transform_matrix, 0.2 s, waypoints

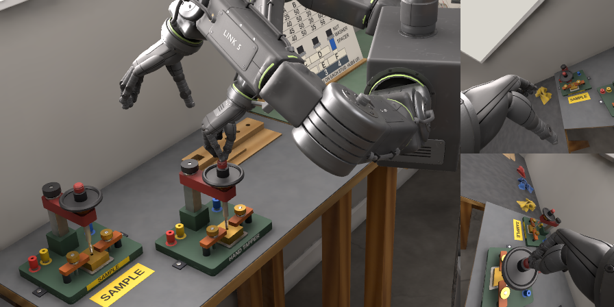R 424 63 226, 1 0 -100, 89 46 1, 0, tips 12 33 105, 19 39 104, 5 39 104, -8 35 51, -18 34 46. L 438 311 473, 0 0 -100, -100 0 0, 81, tips 13 10 103, 18 -89 104, 3 -90 105, -11 -90 102, -24 -88 86. Base. Camera 3 1350 1010, 26 -83 -50, -96 -26 -7
right matrix: -0.463 0.887 0.008 0.424 0.887 0.463 0.002 0.063 -0.002 0.008 -1.000 0.226; gripper: 0.000; thumb: 0.012 0.033 0.105; index: 0.019 0.039 0.104; middle: 0.005 0.039 0.104; ring: -0.008 0.035 0.051; little: -0.018 0.034 0.046
left matrix: 0.001 -1.000 0.002 0.438 -1.000 -0.001 -0.003 0.311 0.003 -0.002 -1.000 0.473; gripper: 0.081; thumb: 0.013 0.010 0.103; index: 0.018 -0.089 0.104; middle: 0.003 -0.090 0.105; ring: -0.011 -0.090 0.102; little: -0.024 -0.088 0.086
base: 0.000 0.000 0.000

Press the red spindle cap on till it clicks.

right matrix: -0.462 0.887 0.002 0.425 0.887 0.462 -0.002 0.062 -0.002 0.001 -1.000 0.213; thumb: 0.014 0.043 0.102; index: 0.019 0.038 0.105; middle: 0.005 0.036 0.104; little: -0.017 0.034 0.046
left matrix: 0.001 -1.000 0.000 0.440 -1.000 -0.001 -0.003 0.311 0.003 0.000 -1.000 0.472
